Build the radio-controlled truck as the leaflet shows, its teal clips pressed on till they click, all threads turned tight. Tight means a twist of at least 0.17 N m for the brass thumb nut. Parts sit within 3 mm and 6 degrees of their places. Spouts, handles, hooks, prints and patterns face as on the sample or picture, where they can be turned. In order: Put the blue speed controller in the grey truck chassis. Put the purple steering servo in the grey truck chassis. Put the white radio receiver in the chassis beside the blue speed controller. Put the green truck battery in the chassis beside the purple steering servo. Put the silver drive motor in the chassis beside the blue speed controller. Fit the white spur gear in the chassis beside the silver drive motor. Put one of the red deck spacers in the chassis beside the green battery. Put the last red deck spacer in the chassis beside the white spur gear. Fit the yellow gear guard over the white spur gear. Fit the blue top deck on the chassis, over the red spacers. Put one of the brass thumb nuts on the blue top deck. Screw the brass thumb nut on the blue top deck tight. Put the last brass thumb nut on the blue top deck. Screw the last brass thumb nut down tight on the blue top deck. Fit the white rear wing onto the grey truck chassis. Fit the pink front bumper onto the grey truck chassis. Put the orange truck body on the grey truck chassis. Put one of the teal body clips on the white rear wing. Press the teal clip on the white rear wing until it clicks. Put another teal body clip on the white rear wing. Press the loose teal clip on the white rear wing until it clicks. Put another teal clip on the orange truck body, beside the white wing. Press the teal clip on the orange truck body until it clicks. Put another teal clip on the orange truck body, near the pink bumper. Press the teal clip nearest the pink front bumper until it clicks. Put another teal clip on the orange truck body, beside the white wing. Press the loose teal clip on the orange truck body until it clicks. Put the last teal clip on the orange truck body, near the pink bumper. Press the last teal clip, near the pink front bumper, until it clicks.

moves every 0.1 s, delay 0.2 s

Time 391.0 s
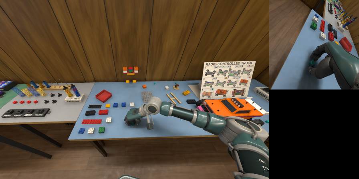C542 R497638323497600500401497512027t515526624i524568626m506568626r490540566l479539560e595583285

Rt500505500i500494500m500495500
Ri500494500m500495500
Rt500504500i500494500m500494500
Rt500503500i500494500m500494500
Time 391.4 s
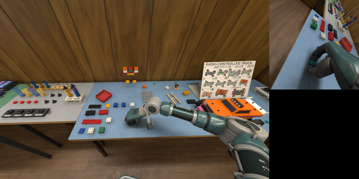C542 R497638323497600500401497512020t515529624i524564626m506565626r490540566l479539560e595583285

Rt500503501i500494500m500494500
Rt500504500i500493499m500494499
Rt500499500i500498500m500494500
Rt500504499i499497499m500499499
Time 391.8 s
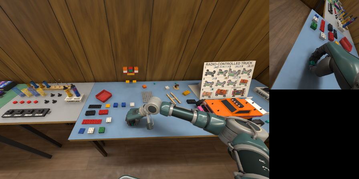C542 R497638323497600500401497512011t515532625i524558626m506558626r490540566l479539560e595583284

R499500499t501510497i499496498m500498498r500500499l500500499
Rt501513497i499495498r500500497l501500497
Rt501511497m500497498
R499499499r500500497
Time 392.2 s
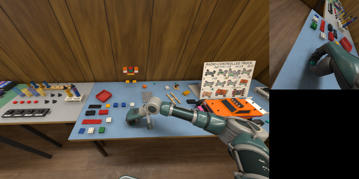C542 R497638323497600500401497512009t515533625i524556626m506557625r490540566l478539559e595583285

R499492499m500496498r500500497l501500497
R499485499
R499482499r500500497
R499483500r500500497l500500498
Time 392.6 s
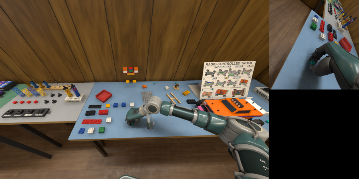C542 R497636323497600501401497512008t515534624i524556626m506557625r490540562l479539556e595582285

R499489500
Rr500501497l500500498
hold
hold
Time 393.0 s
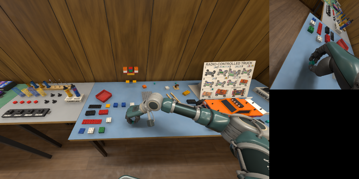C542 R497631323497600500401497512008t515534624i524556626m506557625r490540559l479539553e596579285

R503495499500499500500i498494498r499501499l500501499
R509489498500498500500
R516482498500497499500e512486494
R521478497500497498500i499494498m500496499r500502499l500501499
R522476497500497498500
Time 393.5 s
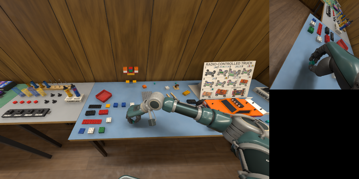C542 R499629323497600500401497510008t515534624i524557626m506557625r490541557l479540552e597578284

R521476497499497498500
R516481498499497498500
R510487499500498499500
R505493499
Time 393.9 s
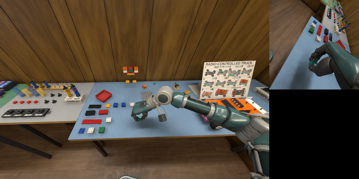C542 R508619322499600500400499506008t515534624i524557626m507557626r490543556l478541551e602572281

hold
hold
hold
B501498500
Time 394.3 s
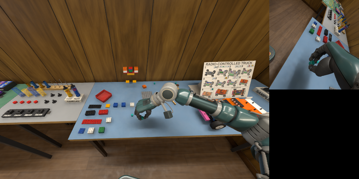C542 R512615322499600500400499504008t515534624i524556626m507557626r490543556l478541551e604570279

B502492500
B504484500
B505476499
B507468499
B509461499
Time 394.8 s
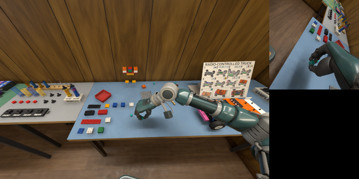C542 R512615322500600500400500504008t515534624i524557626m507557626r490543556l478541551e605570279

B511455499
B512451499
B512447499
B513445499
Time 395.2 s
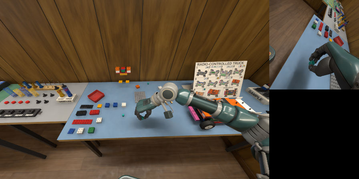C542 R512615322500600500400500504008t515534624i524557626m507557626r490543556l478541551e605570279

B513444499
B513445499
B513446499
B512449498
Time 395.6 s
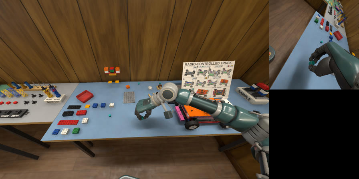C542 R512615322499600500400499505008t515534624i524557626m507557626r490543556l478541551e604570279

B511453498
B510458499
B509464500
B507471500
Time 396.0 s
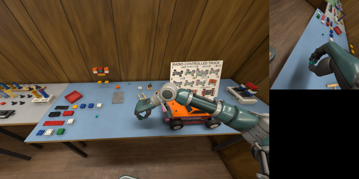C542 R511615322499600500400499504008t515534624i524556626m507557626r490543556l478541551e604570279

B505479499
B503487499
hold
hold
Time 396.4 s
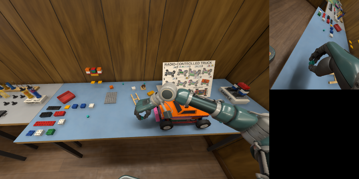C542 R511615322499600500400499504008t515534624i524556626m507557626r490543556l478541551e603570280

hold
hold
hold
hold
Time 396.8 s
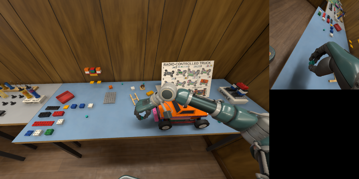C542 R511615322500600500400500504008t515534624i524557626m507557626r490543556l478541551e604570280

hold
hold
R501491499
R505482500
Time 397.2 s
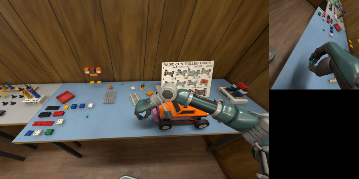C542 R512615322499600500400500504008t515534624i524556626m507557626r490543556l478541551e604570279

R517475502
R529474503500499500500
R541474504
R547478505499499500500
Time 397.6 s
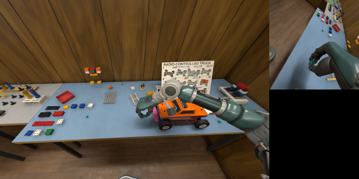C542 R515609322500600500400500504008t515534624i524557626m507557626r490543556l478541551e606567278

R551482506499499500500t502510497m499495497l500501500e517492475
R552484506499498500500t502511497i499493498m499494497e514491478
R552485506t502512496e513492478
R552486506499499500500t501512496
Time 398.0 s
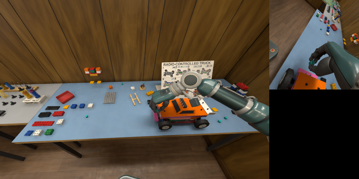C542 R534600325499600500400499503008t516534624i524557626m506557625r490543556l478541551e613564268

R552486506499499500500
R553486505
R553486505499499499500
R552485506499498500500e503491494
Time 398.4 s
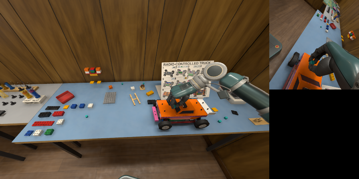C542 R556594327498600499400498501007t516534624i525556626m506556625r490543556l478542551e618561260

R552486506
R553487506
R553492506499499499500
R553498506499498499500
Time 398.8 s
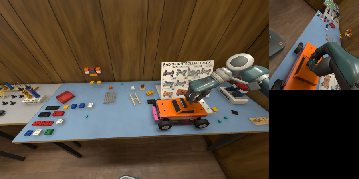C542 R579588330497600498400497499007t516534624i525556626m506556625r490543556l478542551e619558257

R550510506
R545522505500499500500t500511497i497493497m500496498
R532533503e496507509
R518537502e497509506
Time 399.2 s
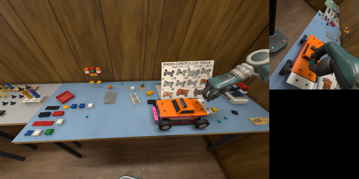C542 R601587332497600497400496497007t516534624i525556626m506556625r490543556l478542551e618557260

R506532500e499508504
R501523499e499508502
R499511499500500499500
hold
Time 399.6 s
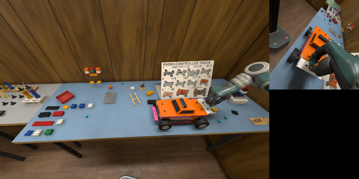C542 R611601333496600497400496497008t516534624i523556626m506556625r490543556l478542551e617560262

R498500499
hold
hold
hold
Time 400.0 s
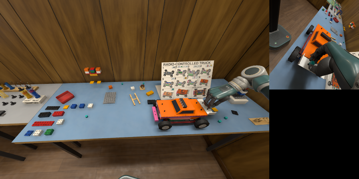C542 R611605333497600497400497497008t516534624i523556626m506556625r490543556l478542551e617562262

R498499499
R497499499
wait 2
Rt500512497i499493498m500496499
hold
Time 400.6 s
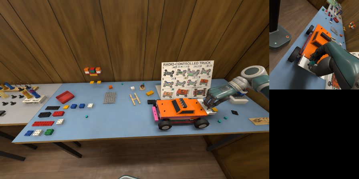C542 R611605333497600497400497497008t516534624i523556626m506556625r490543556l478542551e617562262

hold
R499501498499499500500
R499503498
R499505499
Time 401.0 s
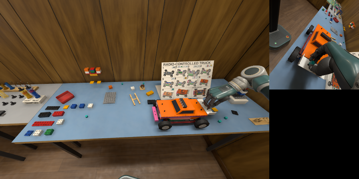C542 R611605333497600497400497497008t515534625i524556626m506557626r490543556l478542551e617562262

R499506499
R498507499
R498506499
R499503499
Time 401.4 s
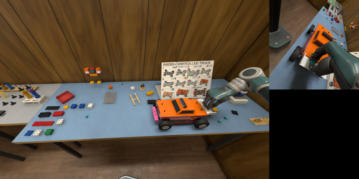C542 R611607333497600496400497496008t515534625i524556626m506557626r490543556l478542551e616563262

hold
hold
hold
Rt500506498i499496499m500497499
Rt500499500i500499500m500499500
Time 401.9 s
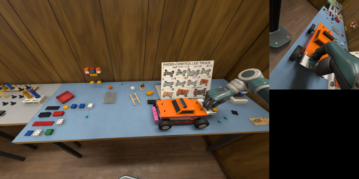C542 R611608333497600496400497496008t515534625i524556626m506557626r490543556l478542551e616563262

Ri500501500m500501500
Rt500499500i500502500m500502500
Rt500499500i500503500m500503500
Rt500498500i500503500m500503500
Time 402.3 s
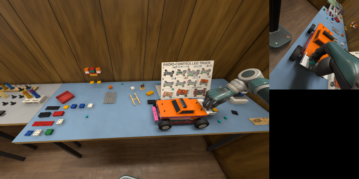C542 R611608333497600496400497496010t515532625i524557626m506557626r490543556l478542551e616563262

Rt500496500i500506500m500505500r500498504l501498502
Rt500498499i500505499r500499503l500499503
Ri500503499r500498507l501498506
Rt500501500l500499504
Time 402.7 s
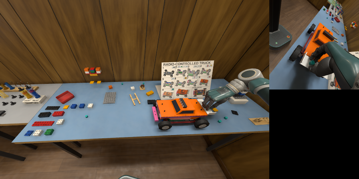C542 R611609333497600496400497496016t515530625i524561626m506561626r490543557l478542551e616564262

Rm500500499r500500504
Ri500499500r500500502l500500502
R498495499r500500502
R498488499
